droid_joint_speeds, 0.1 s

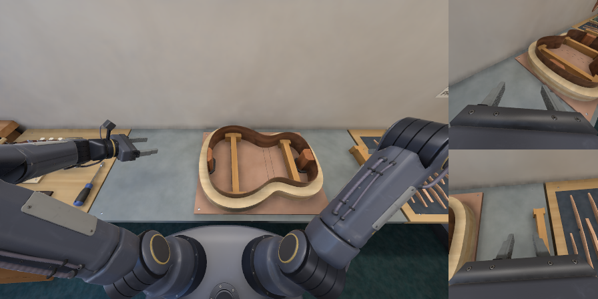R joints 28 37 -53 67 62 64 89, 449 -663 1012, 58 1 -82, 1 -100 0, 39. L joints 26 11 -11 111 54 54 59, 453 309 1053, 57 -59 -57, -71 -70 0, 77. Torso joints 538. Base. Head 0 52. Camera 48 -1 1545, 61 0 -79, 0 -100 0

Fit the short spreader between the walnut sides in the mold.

[0.76, 0.54, 0.30, -0.84, 0.33, 0.22, -0.05, 0.65, 0.00, 0.00, 0.00, 0.00, 0.00, 0.00, 0.00, 0.30, 0.000, 0.000, 0.000, 0.00, 0.00, 0.00]
